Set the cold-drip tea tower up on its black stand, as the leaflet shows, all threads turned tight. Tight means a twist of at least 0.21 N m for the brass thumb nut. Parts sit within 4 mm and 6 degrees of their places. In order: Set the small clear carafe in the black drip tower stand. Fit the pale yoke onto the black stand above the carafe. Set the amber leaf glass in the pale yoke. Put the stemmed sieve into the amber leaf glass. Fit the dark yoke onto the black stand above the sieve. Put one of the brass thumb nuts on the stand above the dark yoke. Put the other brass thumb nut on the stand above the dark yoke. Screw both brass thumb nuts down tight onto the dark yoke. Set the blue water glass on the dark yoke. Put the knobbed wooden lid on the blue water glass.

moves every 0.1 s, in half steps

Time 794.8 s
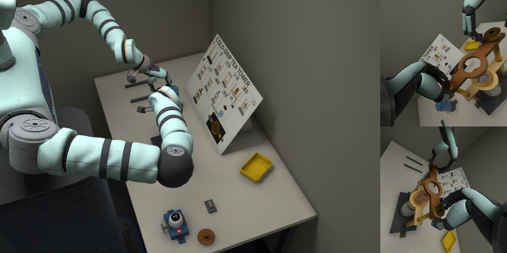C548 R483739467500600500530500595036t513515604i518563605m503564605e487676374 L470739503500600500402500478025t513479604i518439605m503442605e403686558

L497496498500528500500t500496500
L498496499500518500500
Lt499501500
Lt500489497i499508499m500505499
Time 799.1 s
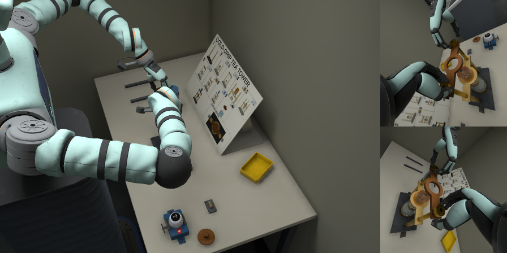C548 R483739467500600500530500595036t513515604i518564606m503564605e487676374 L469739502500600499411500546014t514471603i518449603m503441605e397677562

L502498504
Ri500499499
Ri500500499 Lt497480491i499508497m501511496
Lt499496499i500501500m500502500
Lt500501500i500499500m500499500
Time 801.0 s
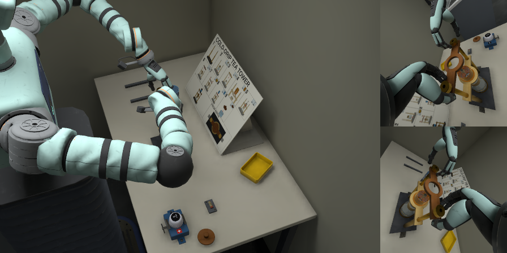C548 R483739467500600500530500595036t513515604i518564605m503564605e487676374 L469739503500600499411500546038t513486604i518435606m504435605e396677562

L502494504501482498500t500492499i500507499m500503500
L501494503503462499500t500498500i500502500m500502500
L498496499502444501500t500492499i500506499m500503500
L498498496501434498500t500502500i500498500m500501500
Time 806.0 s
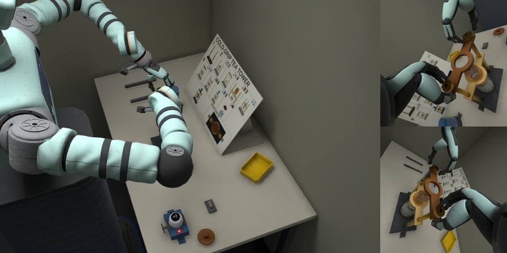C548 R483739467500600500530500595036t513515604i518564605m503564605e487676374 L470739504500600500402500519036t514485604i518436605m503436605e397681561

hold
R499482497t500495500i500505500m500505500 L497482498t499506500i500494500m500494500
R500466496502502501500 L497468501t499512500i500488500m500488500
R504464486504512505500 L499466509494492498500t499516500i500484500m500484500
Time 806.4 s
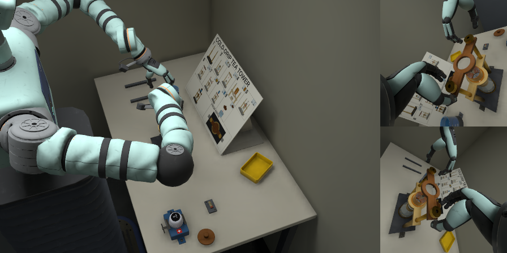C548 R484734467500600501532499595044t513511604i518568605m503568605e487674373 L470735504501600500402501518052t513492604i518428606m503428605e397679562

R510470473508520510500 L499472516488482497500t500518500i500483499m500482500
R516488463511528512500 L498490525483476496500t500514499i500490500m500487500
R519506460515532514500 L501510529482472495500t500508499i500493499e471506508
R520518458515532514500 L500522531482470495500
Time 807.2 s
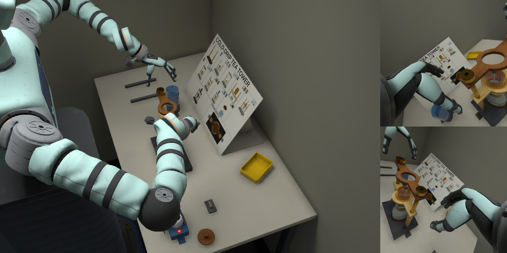C548 R492740450486596526572492569045t513510604i518568605m503569605e480683351 L470742518514596475403508476081t512509604i518412605m503413605e383683564

R519538444516532512500 L493536545482470491500
R519542436515532510500 L490536548482470491500
R520548432516532508500 L488540552482470491500
R519552429518532509500 L488542556482470491500
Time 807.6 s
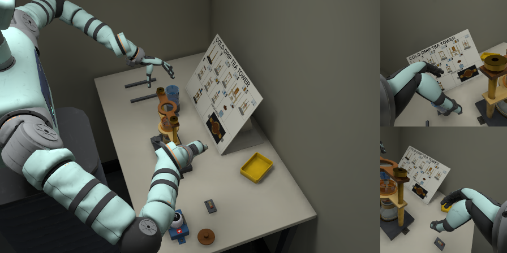C548 R496748438486591539585491552046t513510604i518568605m503569605e470691339 L469749527525591468411509456081t512509604i518413605m503413605e374690564

R517554428518532509500 L488542556483470489500
R518554431519532507500 L489544555485470490500
R516550437519534507500 L491544551485472490500
R513546442519534507500 L494544543484472488500
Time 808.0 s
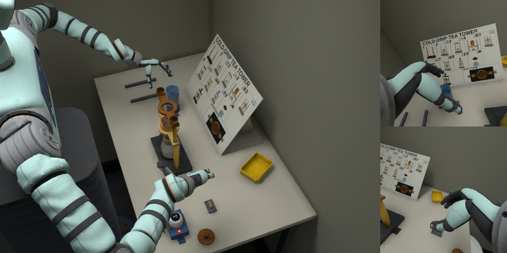C548 R501761423492582556597493525046t513510604i518568605m503569605e456701329 L467760540541583463425508435081t512509604i518413605m503413605e366699560

R510542447517532506500e439546480 L496544540484470488500
R510540452517532506500 L496544536484470488500
R509538456518532505500 L500544531484470488500e484564459
R508534458518534505500 L502544527485470486500e489564450
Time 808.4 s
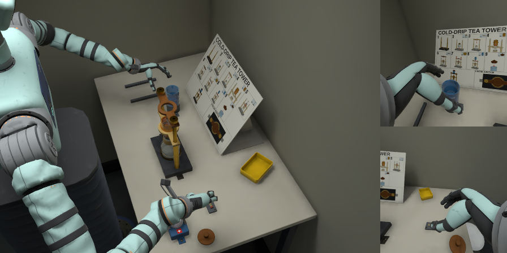C548 R504769414501575566600495503046t513510604i518568605m503569605e443711326 L467769547554575463439505421081t512509604i518413605m503413605e361712553

R507532459518532505500 L502544523487470487500e491566444
R505528465517528504500 L502538520488474490500e496558447
R503524473513524501500 L502530515489480491500
R503516481509516501500 L502518511494486494500
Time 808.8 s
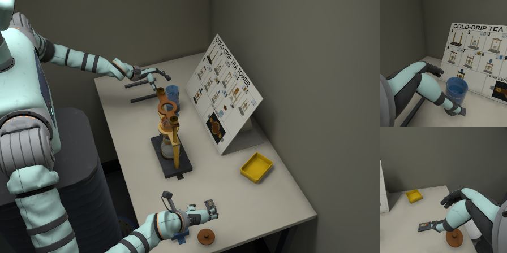C548 R506776406515566574598500481046t513510604i518568605m503569605e430721328 L468778553568566468457500410081t512509604i518413605m503413605e360724542

R500508488507510500500 L500512507498490496500
R500502496503506499500 L500504504499494497500
hold
hold
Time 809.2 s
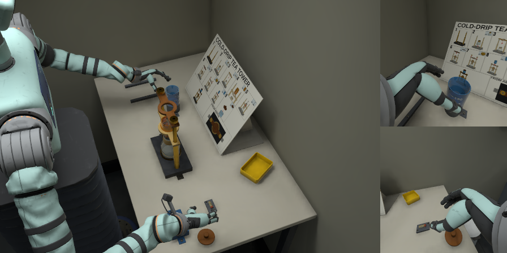C548 R506777405517564575597500477046t513510604i518568605m503569605e427724329 L468780553570565470460500408081t512509604i518413605m503413605e360727539

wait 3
R499496502 L500496500
hold
L500496500
R500498500
hold
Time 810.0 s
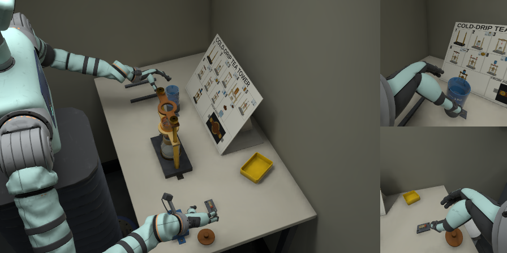C548 R506777405517564575597500477046t513510604i518568605m503569605e427724329 L469780553570565470460500408081t512509604i518413605m503413605e360727539

L501498498t500494501i500503500m500503500
L510508495t500492501i500505500m500505500
L523518491i500505500m500505500
L530524486t500495500i500505500m500505500
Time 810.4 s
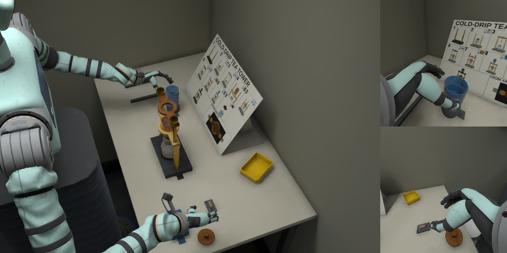C548 R506777405517564574597500477046t513510604i518568605m503569605e427724329 L472783552570565470460500408071t512501605i518418605m503418605e363728537

L530526483t500496500i500506500m500505500
L522520488t500496500i500506500m500505500
L513510494t500495500i500506500m500505500
L504502498t500495500i500506500m500505500
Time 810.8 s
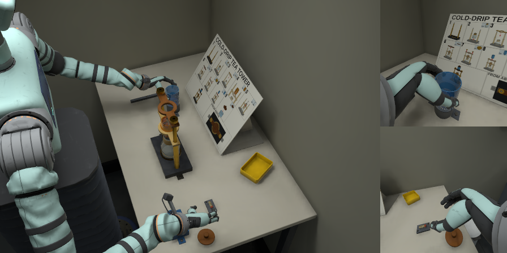C548 R507777405517564575597500477046t513510604i518568605m503569605e427724329 L477787550570565470460500408059t513496605i517426605m503424605e369731533

Lt500495500i500506500m500505500
Lt500496500i500506500m500505500
Lt500501500i500501500m500505500
Lm500505500
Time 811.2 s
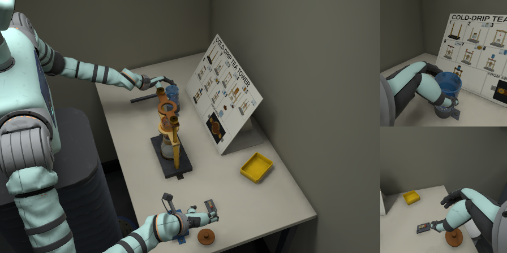C548 R507777405517564574597500477046t513510604i518568605m503569605e427724329 L477787550570565470460500408054t512495604i518428605m503428605e369732533

Lt501490500i500506500m500502500
Lt501478498i500513499m500504499
Lt502469495i500518498m500508499
Lt502471495
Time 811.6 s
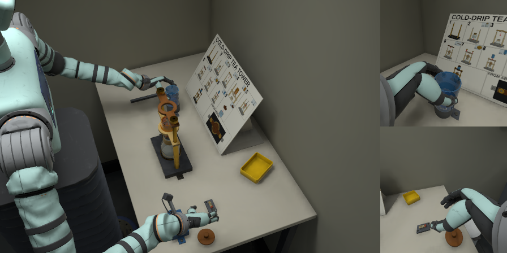C548 R507777405517564575597500477046t513510604i518568605m503569605e427724329 L477787550570565470460500408051t513493605i518429605m503428605e369732533

Lt502471494i499520497m500511498
Lt502472495
hold
L497498501
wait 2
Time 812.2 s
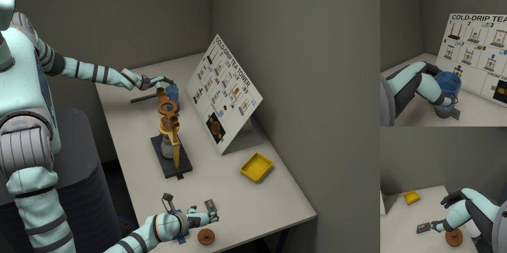C548 R507777405517564575597500477046t513510604i518568605m503569605e427724329 L477787550570565470460500408051t513492605i518430605m503429605e369732533

L497482501
L497462501
L500434500498500499500e485472535
L500408496e483462546
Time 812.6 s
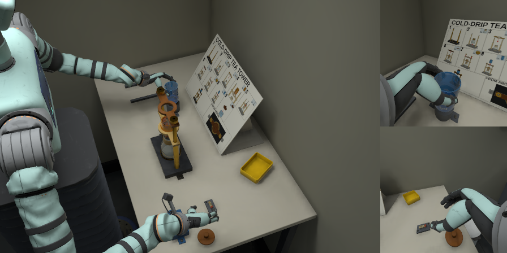C548 R507777405517564575597500477046t513510604i518568605m503569605e427724329 L477782550570565470460500408051t513492605i517430605m503429605e367728537

L500398481500504500500e482462543
L499400464500506500500e486466536
L502408444501510498500e494474527
L506418431501514498500
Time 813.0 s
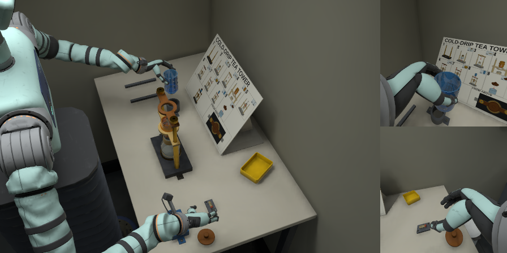C548 R506777405517564574597500477046t513510604i518568605m503569605e427724330 L477758543569565467456500410051t513492605i517430605m503429605e364721545

L512422425498520499500
L517422425498524499500
L520422427500528500500
L524420430500532500500e547454535
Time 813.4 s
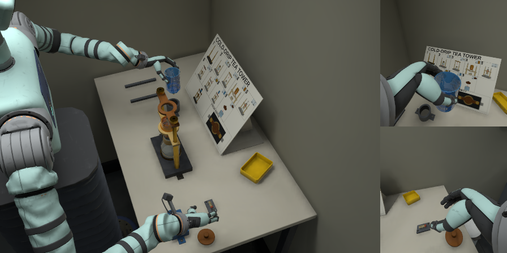C548 R507777405517564575597500477046t513510604i518568605m503569605e427724330 L480744528563565458444500417051t513492605i517430605m503429605e369717550

L524418432498534499500e553446536
L522418431498534499500e554448530
L514422426500532500500e553456522
L501428420500528500500e547466511
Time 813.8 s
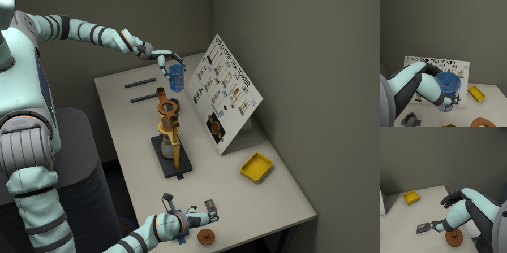C548 R507777405517565574597500477046t513510604i518568605m503569605e427724329 L485726510550565442424500435051t513492605i517430605m503429605e380706556

L483442415500522500500t501472494m501510498e535484501
L468454413498516499500e526500493
L462470421498512499500e519510489
L464484437e515516488
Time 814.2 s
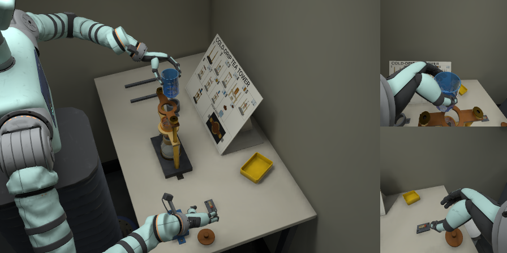C548 R507777405517564575597500477046t513510604i518568605m503569605e427724330 L479716492542565436416500445051t512492604i518430605m503429605e387706555

L476498463500504500500e506516490
L489508484e497514493
L496506495e497506498
hold
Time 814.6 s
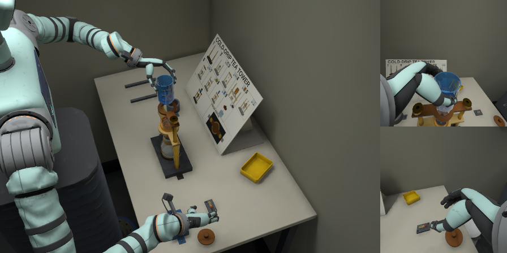C548 R507777405517564575597500477046t513510604i518568605m503569605e427724330 L476717486541565436415500447051t512492604i518430605m503429605e387708553

hold
hold
L498498499502500501500
L499502497503500502500
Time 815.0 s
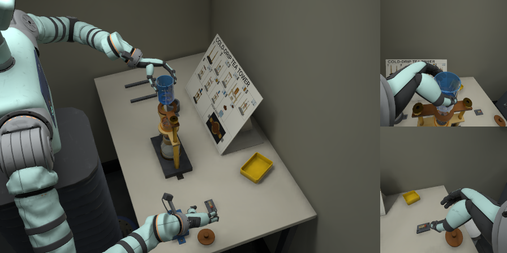C548 R507777405517564575597500477046t513510604i518568605m503569605e427724330 L476718486540566436415500447051t512492604i518430605m503429605e388708553

L499504497
L498506499
L497508501
L497510501
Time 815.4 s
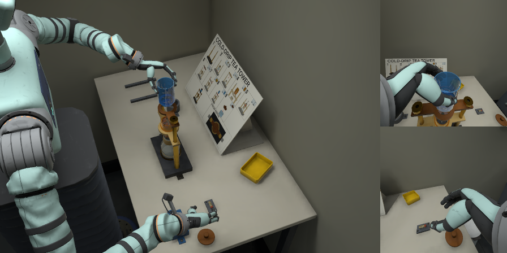C548 R507777405517564575597500477046t513510604i518568605m503569605e427724330 L477720486540566437415500447051t512492604i518430605m503429605e388709552

L497516501
L497524501
L497526501t503472495
L498524499
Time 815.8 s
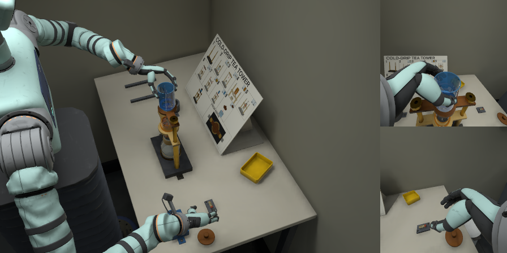C548 R507777405517564575597500477046t513510604i518568605m503569605e427724330 L477725486540566437415500447051t512492604i518430605m503429605e385712551

L497518498
L497510501
L497502501
hold
hold
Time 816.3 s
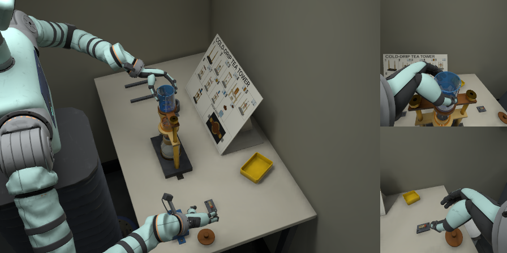C548 R507777405517564575597500477046t513510604i518568605m503569605e427724330 L477728486540566437415500447051t513493604i518430605m503429605e384714550

hold
Rt500498500i499503501m500496499
Rt500491501i498510501m500485491
Rt500484500i496516500m501473477
Rt500482499i496516498m502473466
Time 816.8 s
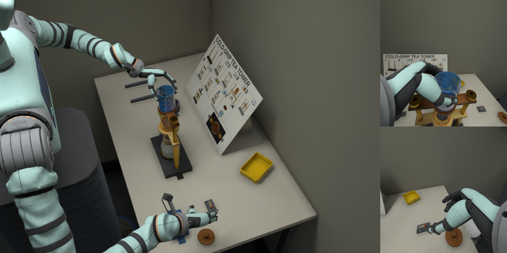C548 R507777405517564575597500477053t513499605i515582606m504547590e427724330 L477728486540566437415500447051t513493604i518430605m503429605e384714550

Ri497511498m501483468
hold
Rm501499492
Rm500500497
Rt500499500m500500498
hold
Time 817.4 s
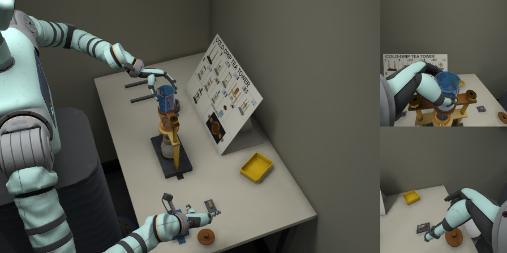C548 R507777405517564575597500477059t513490603i513588604m505537563e427724330 L477728486540566437415500447051t513493604i518430605m503429605e384714550

hold
R497504493497504501500t500503501i499497501 Lt501478497i499515498m500507499
R495512485497508501500t500508501i499492501 L499500502t500492500i500505500m500503500
R498526473494512501500t500513501i500488501 Lt500501500i500499500m500499500
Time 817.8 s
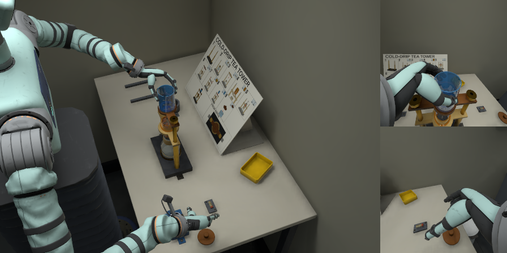C548 R506779402520566573596501473052t513494604i512582606m505536562e425725330 L477728486540566437415500447052t513494604i518430605m503429605e384714550

R500540460491516504500t500512500i500489500 L497498501t500501500
R502548452489518502500t500511500i500490500 Lt500501500i500498500m500498500
R504552453492516502500t500505500i500496500 L499494502t500502500i500498500m500498500
R494550465493512503500t501519499i502482498m500500498 L496484507t500506500i500495500m500494500
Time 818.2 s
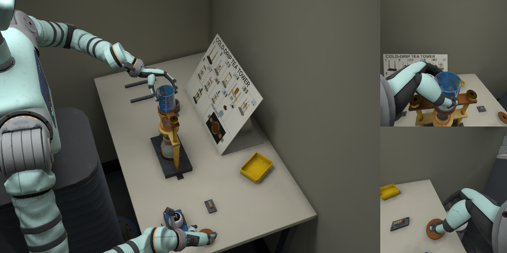C548 R507791392526571566593501462034t513506605i513571606m505536562e420729334 L477728487540566437415500447057t513496604i518427605m504426605e384713550

R488544478494508501500t500503500i500498500m501500500 L490472515t500511499i500490500m500489500
R487532487t501516498i501486498m500500499 L491458537t500509500i500490500m500490500
R490518494t499495500i499507500m500500501 L497452560498502499500m500495500
R494506498500502500500 L513474577497504498500t500501500
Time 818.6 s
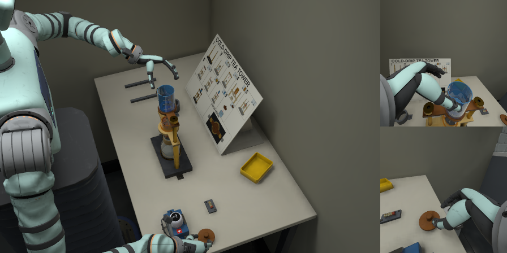C548 R505798390528572564592500460021t513516604i513563605m505536562e416732338 L476720496540566436415500447078t513506604i518416605m503416605e381705556

L530498588497506498500
L532506584e488448526
L527504569
L519504548
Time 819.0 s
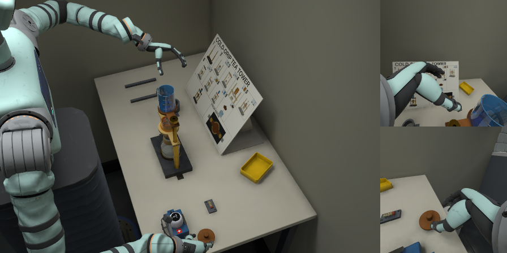C548 R505798390528572563591500459030t512510604i513569605m505536562e415733338 L482721512538564434414500450077t513505604i518416605m503416605e378694562

L510502525
R498496499 L502498511
hold
hold
hold
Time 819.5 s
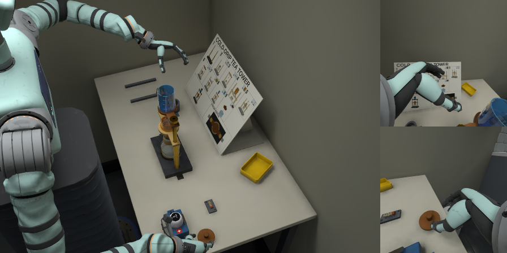C548 R505798390528572563591500459030t512510604i513569605m505536562e415733338 L483722516539565434414500449077t513505604i518416605m503416605e378693562

hold
hold
L498498496
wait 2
L498498499
hold
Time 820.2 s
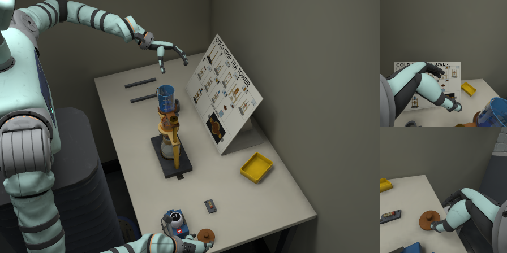C548 R505798390528572563591500459030t512510604i513569605m505536562e415733338 L483722515539565434414500449077t513505604i518416605m503416605e378693562

R499500502t501504500i500497500
R504508509t501506500i500495500
R509520520i500495500
R512526526t500505500i500495500 L498496499
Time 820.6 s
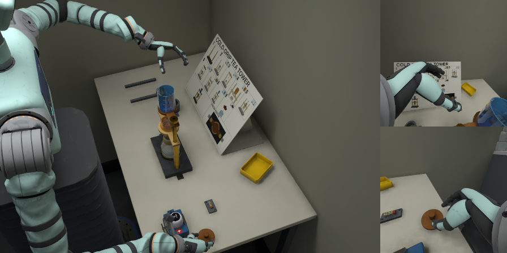C548 R507801393528572564591500459023t513515604i513565605m505536562e417735342 L483722515539565434414500449077t513505604i518416605m503416605e378693562

R512528526t500504500i500495500
R507522519t500504500
R504510512t500504500i500496500
R501502506t500504500i500496500
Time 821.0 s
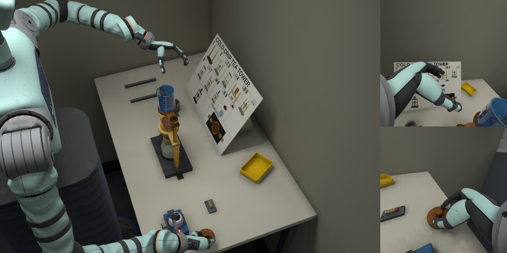C548 R509805397528572564591500459016t513519604i513560605m505536562e419738349 L483722515539565434414500449077t513505604i518416605m503416605e379693562

Rt500504500i500496500
R498498499t500504500i500496500
Rt500504500i500496500
Rt500504500i500496500
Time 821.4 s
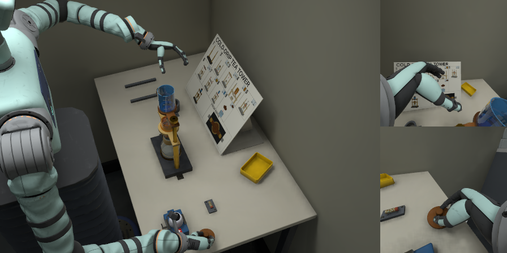C548 R509806397528572563591500459010t513524605i513555605m505536562e419738349 L483722515539565434414500449077t513505604i518416605m503416605e378693562

R498496499t500504500i500496500
Rt499504500i500496500
Rt499504500i500496500
Rt500503499i500497499
Rt501507498i501493498m500500498
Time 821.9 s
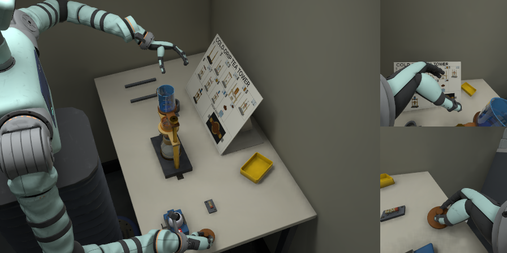C548 R509806397528572563591500459006t513526605i513553606m505536562e419738349 L483722515539565434414500449077t513505604i518416605m503416605e378693562

Rt501508497i501492497m500500497
Rt501509498i501492498
Rm500500497
hold
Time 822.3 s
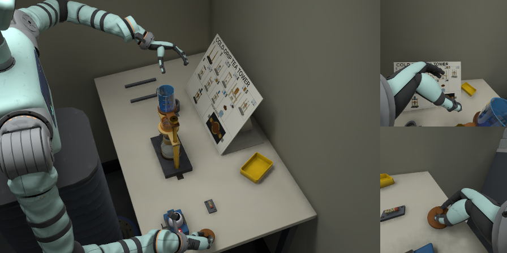C548 R509806397528572563591500459005t513527605i513552605m505537558e419738349 L483722515539565434414500449077t513505604i518416605m503416605e378693562

Rm500500497
R498498496
hold
Rm500500498
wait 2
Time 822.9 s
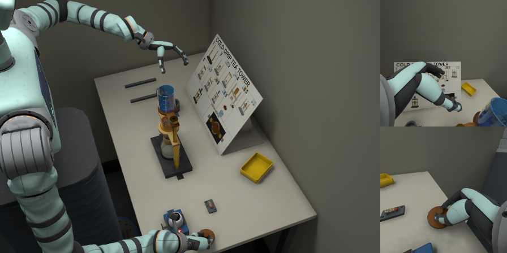C548 R508806397528572563591500459005t513527605i513552605m505537555e419738349 L483722515539565434414500449077t513505604i518416605m503416605e378693562

R498482499m500500498e506490483
R500462500
R500432500
R498408503500498500500i501491497m500501499
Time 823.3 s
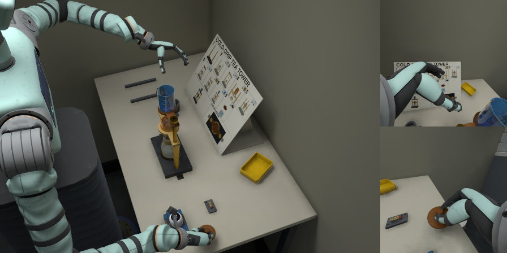C548 R509795397528572563591500459005t513527605i513552605m505537554e420734342 L483722515539565434414500449077t513505604i518416605m503416605e378693562

R493398519500494500500
R485400538500488500500
R480408554500482500500e529468466
R477416566500480500500e538472477
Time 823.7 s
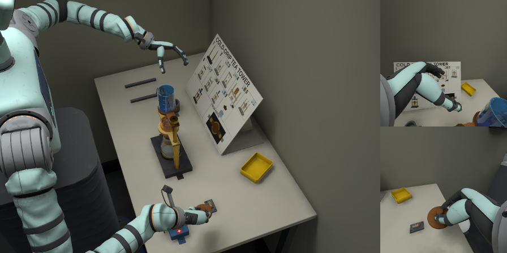C548 R505775406522573565595500468005t513527605i513552605m505538553e423727333 L483722515539565434414500449077t513505604i518416605m503416605e378693562

R477420573503478499500
R478424576503478499500
R478424576500480500500
R476422575500482500500
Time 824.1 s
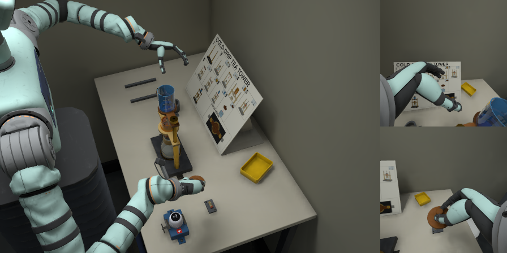C548 R500758423512573568598500483005t513527605i513552605m505538553e432724333 L483722515539565434414500449077t513505604i518416605m503416605e378693562

R476420575502484501500e552496523
R477418573502484501500
R478416571500486500500
R479416570500488500500
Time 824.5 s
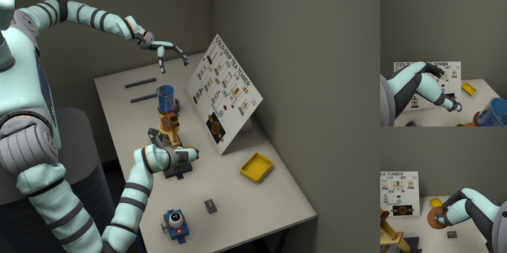C548 R495741439504573568600500493005t513527605i513552605m505538553e443724340 L483722515539565434414500449077t513505604i518416605m503416605e378693562

R478418571503488499500
R477420573503490499500e556500569
R475422577500490500500e557496579
R474426578500490500500e549496591
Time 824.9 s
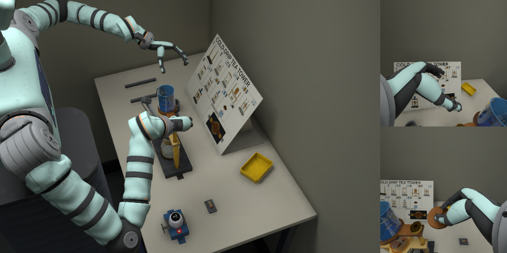C548 R490724456499573569600500501005t513527605i513552605m505538553e454725356 L483722515539565434414500449077t513505604i518416605m503416605e378693562

R470432581502492501500e541496600
R465440584502494501500e533496604
R461452587e522496611
R458464587e508494607
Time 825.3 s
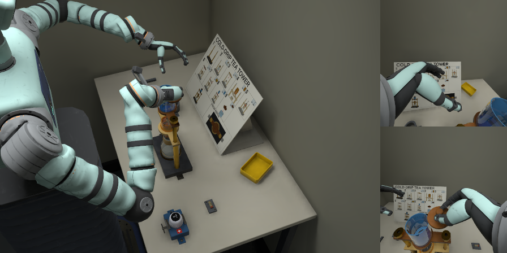C548 R482713475496572569600501505005t513527605i513552605m505538553e461724379 L483722515539565434414500449077t513505604i518416605m503416605e378693562

R462484575e498496584
R469500556e493498555
R483514527
R495516504
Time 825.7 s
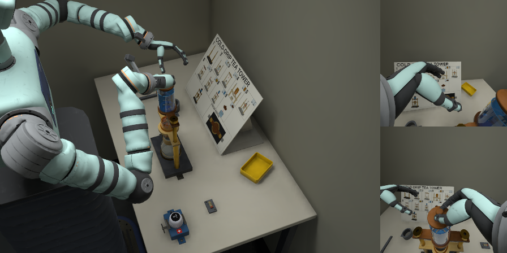C548 R477714486496572569600501505005t513527605i513552605m505538553e460724392 L483722516539565434414500449077t513505604i518416605m503416605e378693562

R499510494
R499502494
hold
hold
